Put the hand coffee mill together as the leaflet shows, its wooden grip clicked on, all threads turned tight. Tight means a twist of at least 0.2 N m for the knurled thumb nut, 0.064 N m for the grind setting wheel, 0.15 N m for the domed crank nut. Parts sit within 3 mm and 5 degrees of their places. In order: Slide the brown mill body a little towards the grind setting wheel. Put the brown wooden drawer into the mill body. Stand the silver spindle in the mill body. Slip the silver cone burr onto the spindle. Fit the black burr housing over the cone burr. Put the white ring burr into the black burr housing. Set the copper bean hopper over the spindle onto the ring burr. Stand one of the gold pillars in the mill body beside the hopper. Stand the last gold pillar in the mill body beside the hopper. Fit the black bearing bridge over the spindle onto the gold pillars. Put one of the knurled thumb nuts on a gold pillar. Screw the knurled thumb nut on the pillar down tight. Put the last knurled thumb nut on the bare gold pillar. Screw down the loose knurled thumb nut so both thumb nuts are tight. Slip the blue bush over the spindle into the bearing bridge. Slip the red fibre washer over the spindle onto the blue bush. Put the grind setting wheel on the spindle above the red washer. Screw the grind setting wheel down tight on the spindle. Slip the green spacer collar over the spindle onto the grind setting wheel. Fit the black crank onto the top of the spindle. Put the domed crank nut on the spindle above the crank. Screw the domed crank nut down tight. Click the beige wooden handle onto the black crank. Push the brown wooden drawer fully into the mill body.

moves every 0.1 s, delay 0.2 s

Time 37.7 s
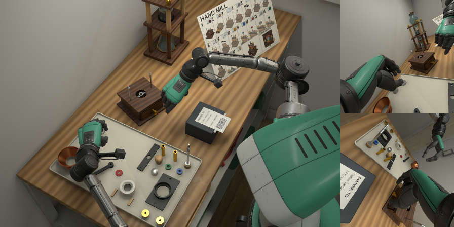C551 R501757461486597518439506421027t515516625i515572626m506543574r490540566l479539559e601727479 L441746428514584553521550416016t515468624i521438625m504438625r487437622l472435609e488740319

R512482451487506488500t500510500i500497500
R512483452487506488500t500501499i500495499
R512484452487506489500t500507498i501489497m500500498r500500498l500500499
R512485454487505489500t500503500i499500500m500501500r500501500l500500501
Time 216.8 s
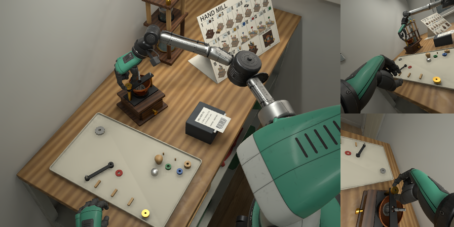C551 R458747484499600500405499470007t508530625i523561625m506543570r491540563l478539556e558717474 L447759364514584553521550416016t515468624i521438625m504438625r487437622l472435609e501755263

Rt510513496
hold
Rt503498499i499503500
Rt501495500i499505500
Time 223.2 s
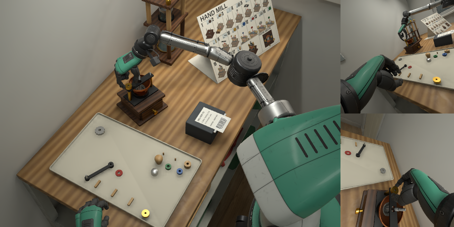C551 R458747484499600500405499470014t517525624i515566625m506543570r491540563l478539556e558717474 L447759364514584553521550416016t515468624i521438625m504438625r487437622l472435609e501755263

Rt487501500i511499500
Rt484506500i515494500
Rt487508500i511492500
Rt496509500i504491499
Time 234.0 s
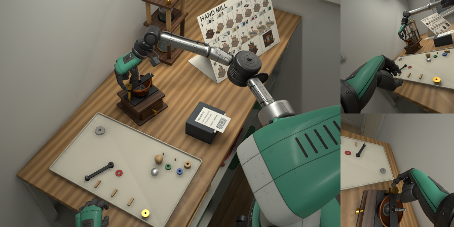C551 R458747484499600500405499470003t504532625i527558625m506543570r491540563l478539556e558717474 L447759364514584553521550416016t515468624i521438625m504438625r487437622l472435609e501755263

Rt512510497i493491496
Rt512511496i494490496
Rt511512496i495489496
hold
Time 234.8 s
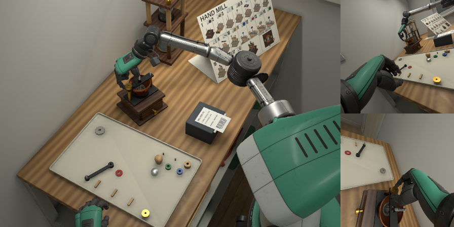C551 R458747484499600500405499470014t516526625i515565625m506543570r491540563l478539556e558717474 L447759364514584553521550416016t515468624i521438625m504438625r487437622l472435609e501755263

Rt490500500i509501500
Rt484504500i514496500
Rt485508500i514493500
Rt492509500i507492500
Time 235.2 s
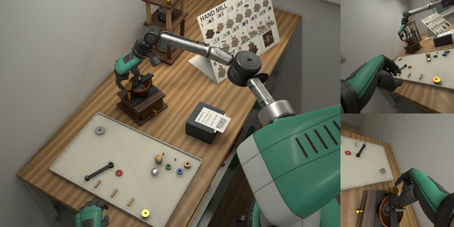C551 R458747484499600500405499470015t507525625i524567625m506543570r491540563l478539556e558717474 L447759364514584553521550416016t515468624i521438625m504438625r487437622l472435609e501755263

Rt502511499i499490498
Rt509512499i494487497
Rt510511498i493488496
Rt511507499i495492497
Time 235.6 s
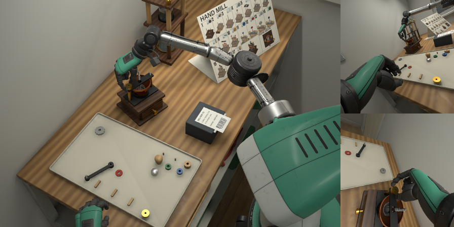C551 R458747484499600500405499470000t502535624i529557625m506543570r491540563l478539556e558717474 L447759364514584553521550416016t515468624i521438625m504438625r487437622l472435609e501755263

Ri494492497
Rt512507499i494492497
Rt512508498i493492496
Rt513509497i493492496
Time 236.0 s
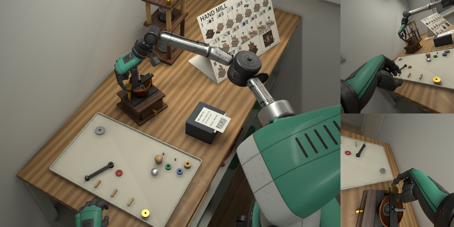C551 R458747484499600500405499470004t504532625i526559626m506543570r491540563l478539556e558717474 L447759364514584553521550416016t515468624i521438625m504438625r487437622l472435609e501755263

Rt513510497i493491496
Rt512512496
Rt511513496i497489496
hold
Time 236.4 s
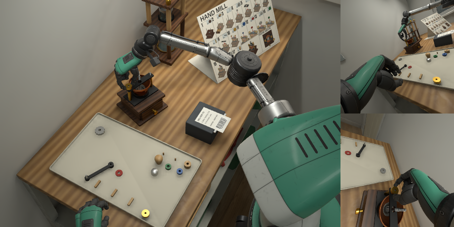C551 R458747484499600500405499470010t511528625i518562625m506543570r491540563l478539556e558717474 L447759364514584553521550416016t515468624i521438625m504438625r487437622l472435609e501755263

Rt505509498i499493498
Rt504500499i499501499
Rt504495500i498506500
hold
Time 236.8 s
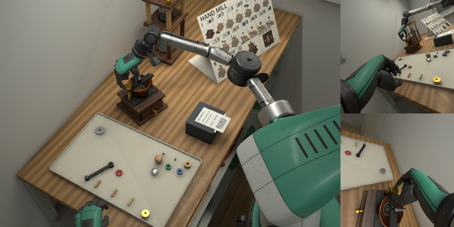C551 R458747484499600500405499470011t514527624i516563625m506543570r491540563l478539556e558717474 L447759364514584553521550416016t515468624i521438625m504438625r487437622l472435609e501755263

Rt501497500
Ri500501500
Rt499500500i501500500
Rt500501500i500501500
Rt499501500m500500502r500500501l500500501
Rt499501500m500499503r500500502l500500502
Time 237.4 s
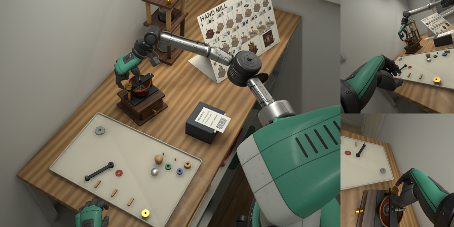C551 R458747484499600500405499470017t516524624i515569625m506543571r491540563l478539557e558717474 L447759364514584553521550416016t515468624i521438625m504438625r487437622l472435609e501755263

Rm500500502
R501494500t499500500m500500502r500500502l501500502
R501485500
R500471500m500501502
R500460500
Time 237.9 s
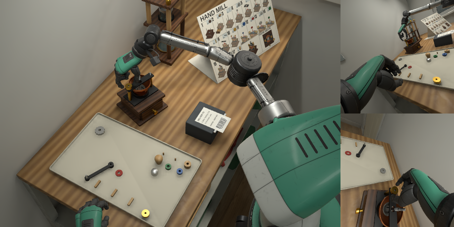C551 R458743485499600500405499470017t515524624i515570625m506543573r491540566l479539559e558716474 L447759364514584553521550416016t515468624i521438625m504438625r487437622l472435609e501755263

R500458500t500499500
R501465500
R501477500
R501489500
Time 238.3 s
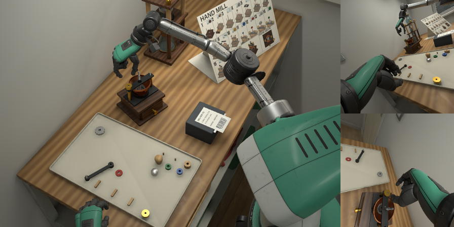C551 R458728485499600500405499470018t515524624i515570625m507544574r491540566l479539559e554710471 L447759364514584553521550416016t515468624i521438625m504438625r487437622l472435609e501755263

hold
R500500500
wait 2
Ri500501500
Rt500496501i500506501
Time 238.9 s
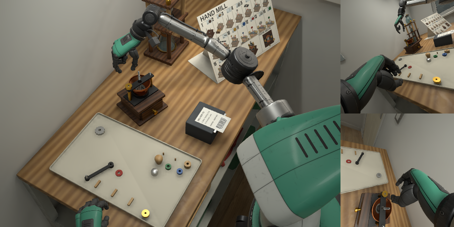C551 R458726485499600500405499470019t515523624i515570625m507544574r491540566l479539559e553709470 L447759364514584553521550416016t515468624i521438625m504438625r487437622l472435609e501755263

Rt500486502i500517502
Rt500474501i500527500
Rt500470498i500528497
Rt500478497
hold
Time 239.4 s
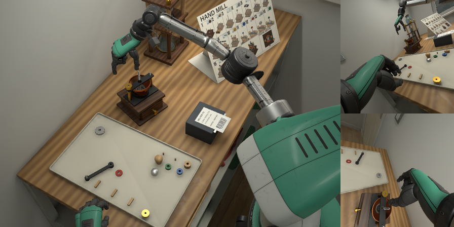C551 R458727485499600500405499470063t515495625i515601625m506544575r491540566l479539559e553709470 L447759364514584553521550416016t515468624i521438625m504438625r487437622l472435609e501755263

hold
hold
hold
hold
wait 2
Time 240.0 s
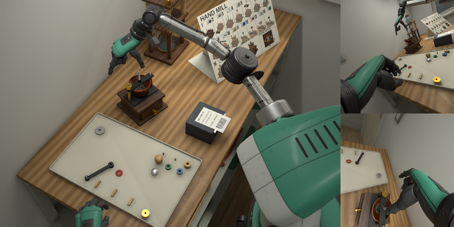C551 R458727485499600500405499470071t515488623i515605624m506544575r491540566l479539559e553709470 L447759364514584553521550416016t515468624i521438625m504438625r487437622l472435609e501755263

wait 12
R500502500t500508502i500492502
R500505500t500514502i500486502
R500507500t500515500i500484497e504499501
R500507500t500512495i500488493e504500502
R500506500t500510489i501490486
R501507500t500511484i501490486
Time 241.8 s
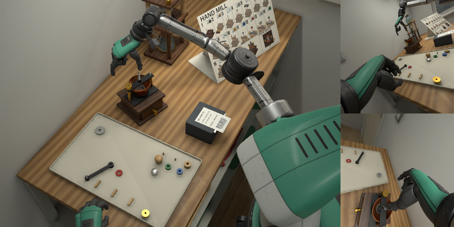C551 R458729485499600500405499470048t515503624i515588624m506544575r491540566l479539559e554709470 L447759364514584553521550416016t515468624i521438625m504438625r487437622l472435609e501755263

R500507500t501510487i502490490
R500507500t501512492i501491496
R500507500t500502499i500500499m500500499
R501507500t500505498i500496498m500500497r499500498l500500498
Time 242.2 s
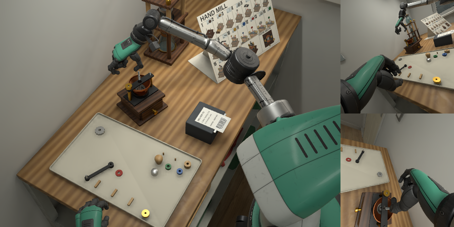C551 R458732485499600500405499470026t516518607i517574608m506544575r491540566l479539559e555711471 L447759364514584553521550416016t515468624i521438625m504438625r487437622l472435609e501755263

R500507500t500502500i500497500m499500500r499500500l500500501
R500507500m500500501l500500501
R500507500t501502500i500499501
R500507500t500501499i500498499
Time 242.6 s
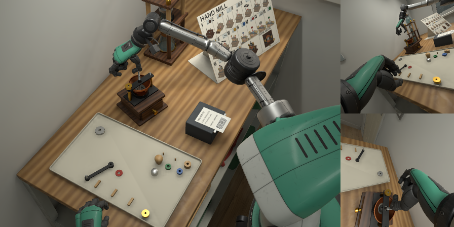C551 R458735485499600500405499470020t516522607i517570607m506544573r490540565l479539559e555712472 L447759364514584553521550416016t515468624i521438625m504438625r487437622l472435609e501755263

R500506500i500500499
R501506500i500501500
R501507500
R500507500
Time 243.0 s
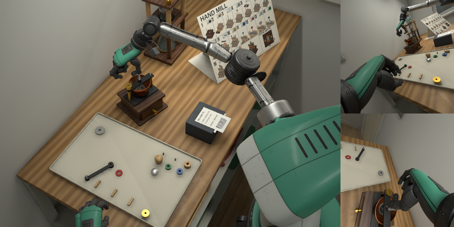C551 R458738485499600500405499470019t516523606i517570607m506544574r490540566l479539560e556714473 L447759364514584553521550416016t515468624i521438625m504438625r487437622l472435609e501755263

R500507499
R500507499
R500510500
R500514500
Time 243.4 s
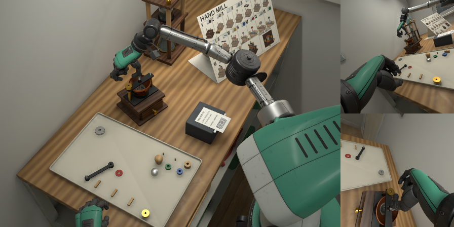C551 R458741485499600500405499470019t516523606i517571608m506544574r490540566l479539560e557715473 L447759364514584553521550416016t515468624i521438625m504438625r487437622l472435609e501755263

R500519500
R500520500
R500514500
hold
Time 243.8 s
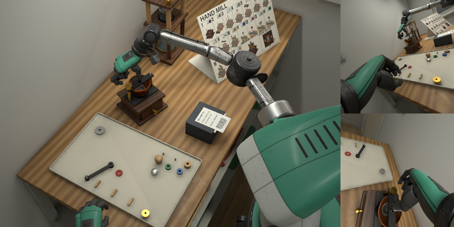C551 R458747485500600500405499470019t516523606i517571608m506544574r490540566l479539560e558718474 L447759364514584553521550416016t515468624i521438625m504438625r487437622l472435609e501755263

R501500500
hold
Rt500502500i500497500
Rt501504500i501495500
